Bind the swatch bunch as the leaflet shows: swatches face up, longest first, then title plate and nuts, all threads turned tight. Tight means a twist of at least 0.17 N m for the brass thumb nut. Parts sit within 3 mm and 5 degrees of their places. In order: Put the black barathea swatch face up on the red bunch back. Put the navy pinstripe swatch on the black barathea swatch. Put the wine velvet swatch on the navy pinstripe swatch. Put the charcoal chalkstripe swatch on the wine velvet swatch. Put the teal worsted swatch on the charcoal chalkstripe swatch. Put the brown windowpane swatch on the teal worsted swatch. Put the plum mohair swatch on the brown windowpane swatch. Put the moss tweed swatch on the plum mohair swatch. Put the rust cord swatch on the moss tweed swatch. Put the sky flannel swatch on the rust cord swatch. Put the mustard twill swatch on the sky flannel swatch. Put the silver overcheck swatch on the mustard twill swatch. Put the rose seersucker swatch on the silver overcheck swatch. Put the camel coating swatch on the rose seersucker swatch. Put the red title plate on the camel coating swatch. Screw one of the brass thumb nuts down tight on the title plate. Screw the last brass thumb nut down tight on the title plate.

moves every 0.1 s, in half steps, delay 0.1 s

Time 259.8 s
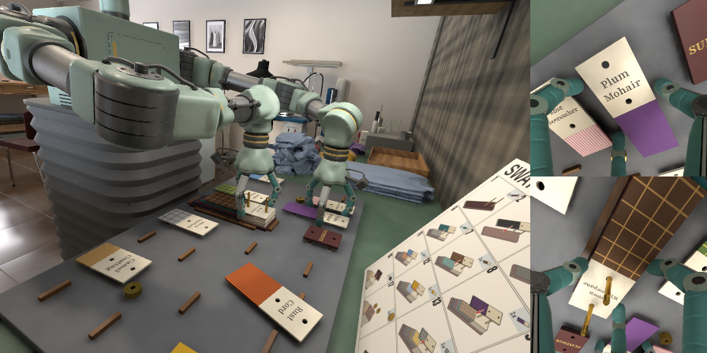C520 R500571393499600500544500590074t500453647i538522646m462522647e460511335 L549576399500600500455500410092t500554647i547473647m453473647e522505463

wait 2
R498498500t500504500i499498500m500498500 L498498500t500492500i493504500m507504500
R498496500t500499500i500500501m500499500 L498500500t500489500i490506500m510506500
Rt500498500i502501500m499501500 Lt500489500i490506500m510506500
R498492500t500497500i503501500m497501500 L496496500t500497500i490506500m510506500
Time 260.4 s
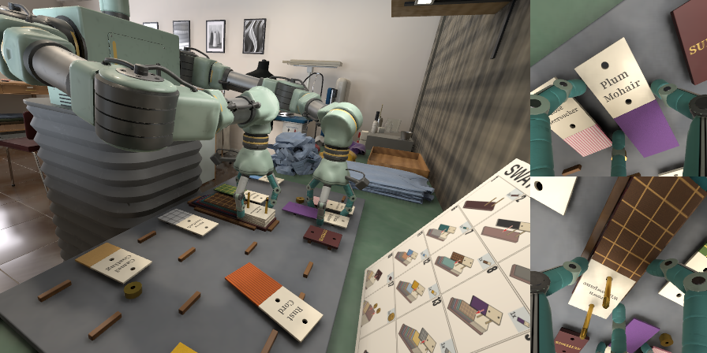C520 R499571393500600500544500590075t500451647i538523647m462522647e460511335 L549576398500600500455500410078t500548647i541476647m459476647e522506463

R498478500t500497500i504502500m496502500 L496494500t500497499i498502499m502502499
R498460500t500493500i508504500m491505500 L498492500t500495499i497503499m503503499
R498438500t500496500m493504500 L498488500t500493498i500502499m500502499
R498424496i505502500 L498482500t500495499i497503499m503503499
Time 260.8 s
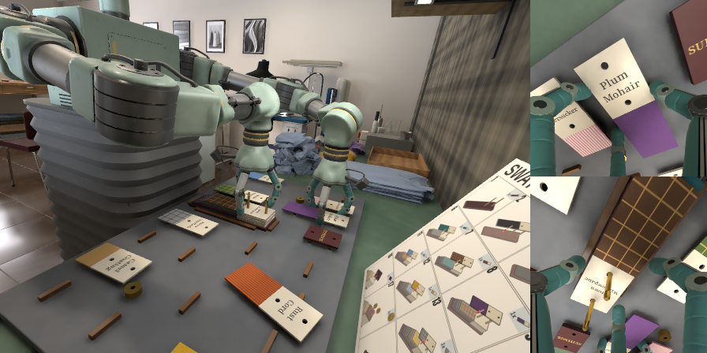C520 R500567393500600500544500590087t500446647i543526647m457525647e461507334 L549576398500600500455500411074t500548647i537477646m463477647e522505463

R502432478500502498500 L496478500
R507450456500506500500 L494474502
R515476426500510500500m499500500 L490468500
R521490404500514500500 L486462500
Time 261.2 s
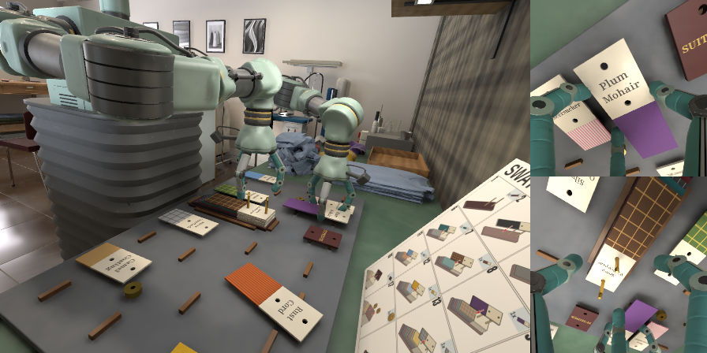C520 R501556388500600500546500589092t500445647i547527647m454527647e459500330 L549572398500600500455500411073t500548646i536477646m464477646e522503464

R523504390500514500500 L480456498
R523510386500514500500 L472454498
R523520386500514500500 L460454496e502484506
R523528388500514500500 L450454497e502486506
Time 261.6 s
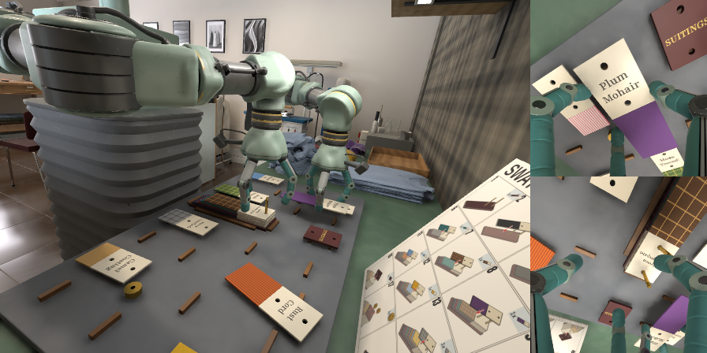C520 R506557368500600500553500585092t500445647i547527647m453527647e452500321 L545565398500600500455500411073t500548646i536477646m464477646e523498465

R523534390500514498500 L444458497
R523536390498514498500 L440464495
R523538390498516498500 L436470495
R523536392498516500500 L428476493
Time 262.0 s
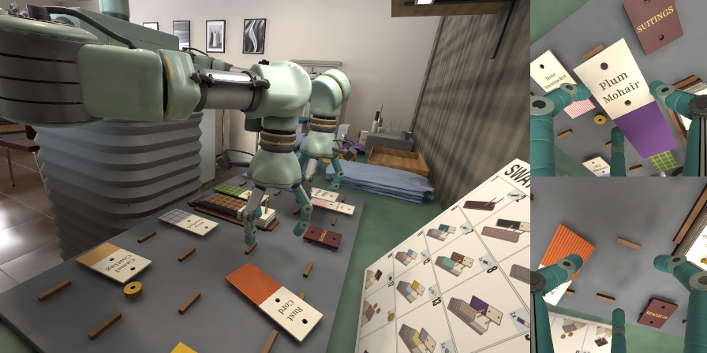C520 R510564348500600500560500580092t500445647i547527647m453527647e447503316 L536558397500600500455500410073t500548646i536477646m464477646e524496467

R521532400500514500500 L410482493
R517528414500510500500 L390490491
R511520436500508498500 L378496490
R507510458498506498500 L380500489
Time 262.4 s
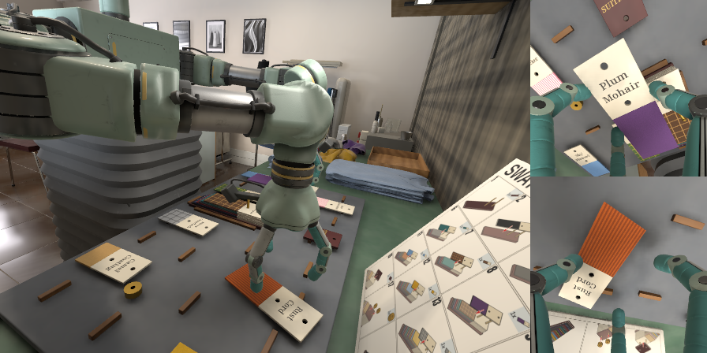C520 R515570330499600501567500574092t500445647i547527647m453527647e446505315 L519555395500600500455500411073t500548646i536477646m464477646e523496465

R502504480 L394500491e492522466
R500500494 L416502495
L446510497
L470518498
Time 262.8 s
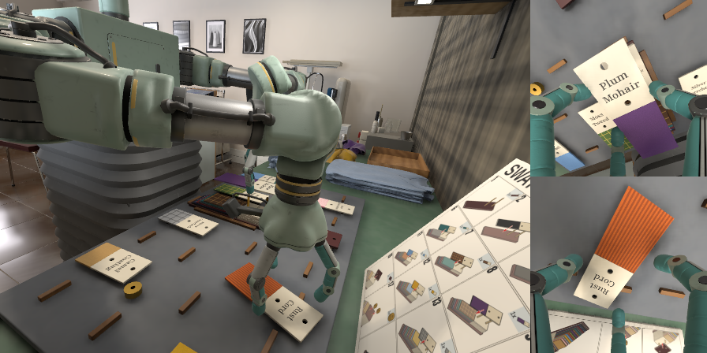C520 R515571326500600500568500573092t500445647i547527647m453527647e446505315 L501556393500600500455500411073t500548646i536477646m464477646e522499460

L488516500
hold
R498496502
hold
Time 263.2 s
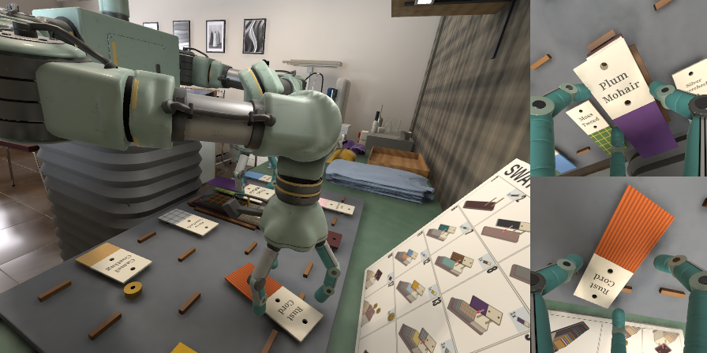C520 R516571326500600500568500573092t500445647i547527647m453527647e446505315 L499559393500600500455500410073t500548646i536477646m464477646e522501459

hold
hold
L500498504
R500496504 L502498504
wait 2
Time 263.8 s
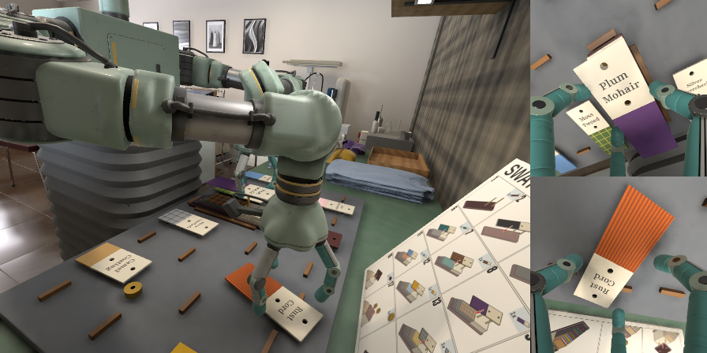C520 R516571326500600500568500573092t500445647i547527647m453527647e446505316 L499559393500600500455500411073t500548646i536477646m464477646e522501459

hold
L498500502
L498502500
L498504500
L498506500
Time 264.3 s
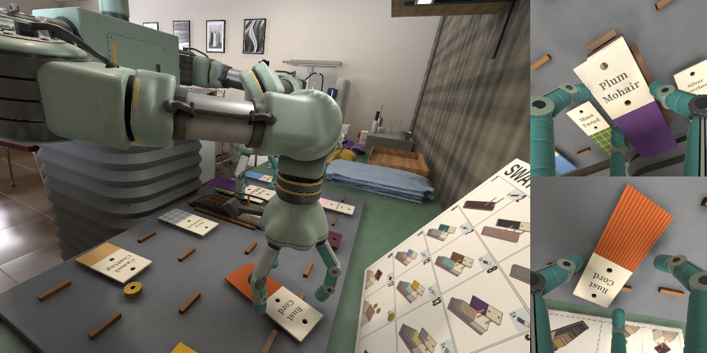C520 R516571326500600500568500573092t500445647i547527647m453527647e446505316 L499559393500600500455500411073t500548646i536477646m464477646e522501459

L498512502
L498514502
L500512504
L500506502
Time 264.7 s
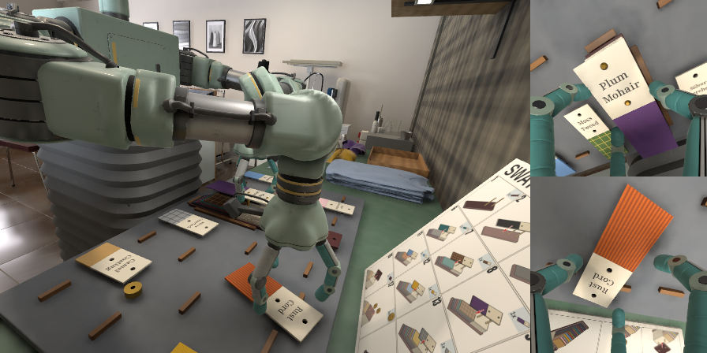C520 R516571326500600500568500573092t500445647i547527647m453527647e446505316 L499562393500600500455500411073t500548646i536477646m464477646e522503459

L498502502
L496500500
L498500500
hold
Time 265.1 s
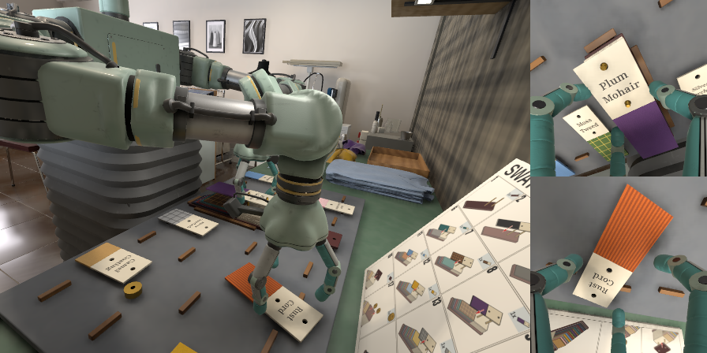C520 R516571326500600500568500573092t500445647i547527647m453527647e446505316 L499563393500600500455500411073t500548646i536477646m464477646e521503459

L500500502
L498502504
L498508504
L498514502
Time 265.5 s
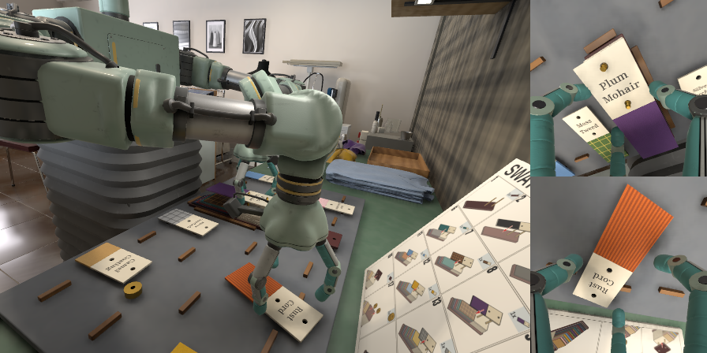C520 R516571326500600500568500573092t500445647i547527647m453527647e446505316 L499564393500600500455500411073t500548646i536477646m464477646e521504459

L498524502
L498530502
L498530502
L498522502
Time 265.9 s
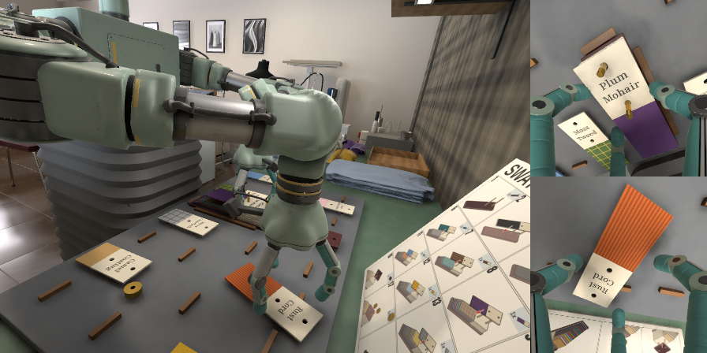C520 R516571326500600500568500573092t500445647i547527647m453527647e446505316 L499569393500600500455500410073t500548646i536477646m464477646e521507460

L498512502
hold
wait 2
Lt500497500i499501500m501501500
L498496502t500499500i500500501m500500501
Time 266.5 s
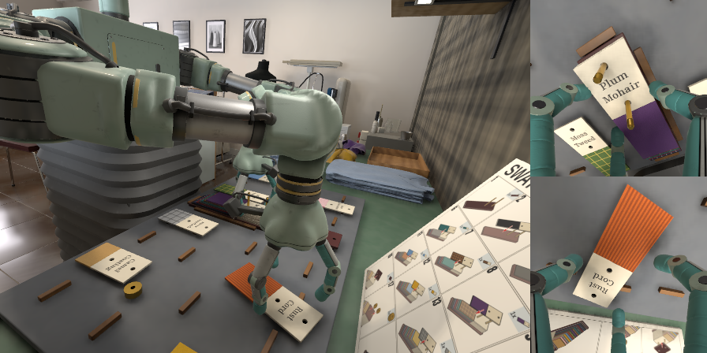C520 R516571326500600500568500573092t500445647i547527647m453527647e446505316 L499571393500600500455500411073t500548646i536477646m464477646e521508460

Lt500502500i501499500m499499500
L498492502t500503500i503499500m497499500
L500480502t500504500i504498500m496498500
L500462500t500507500i509496500m491496500
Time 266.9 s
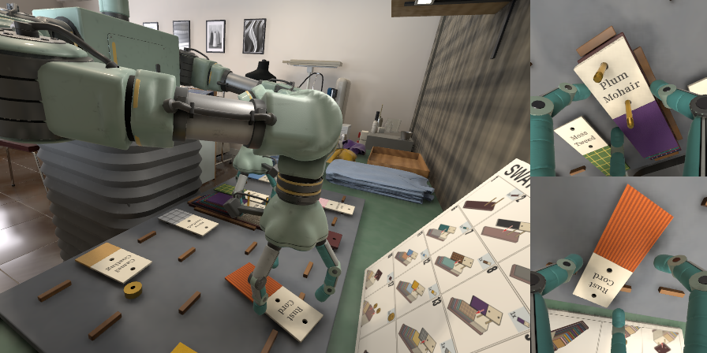C520 R516571326500600500568500573092t500445647i547527647m453527647e446505316 L499570393500600500455500410078t500551647i538476646m461476646e521507460

L498440502t500504500
L498426506i506498500m494498500
L496432524e508464516
L497450546t500499500e510478538
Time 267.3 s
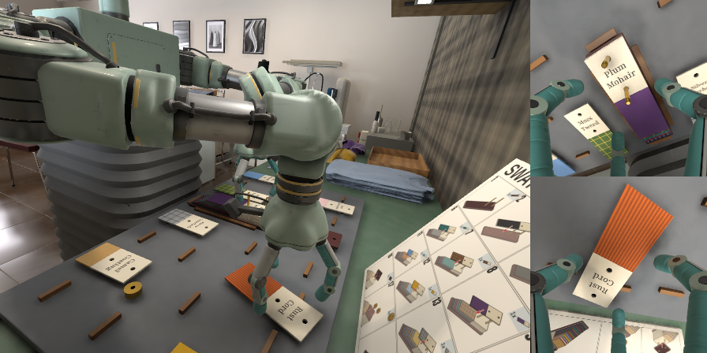C520 R516571326500600500568500573092t500445647i547527647m453527647e446505316 L499558394500600500455500411092t500555647i546473646m454473647e522500460

L495476578e513494568
L495496600e511502586
L493524610e507522600
L493548604
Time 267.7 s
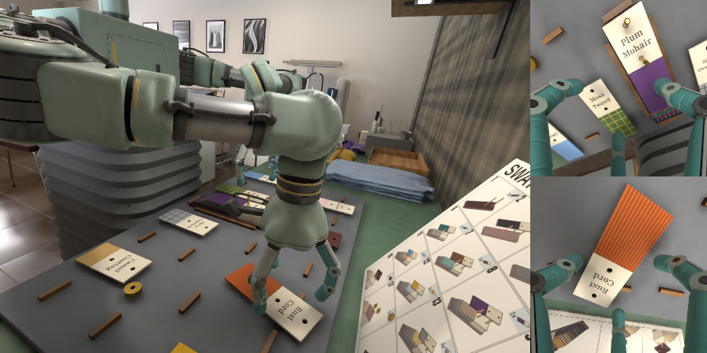C520 R516571326500600500568500573092t500445647i547527647m453527647e446505316 L498557410500600500455500411092t500554647i546473646m454473647e524500475

L493564586
L495566566
L495554546
L496536530
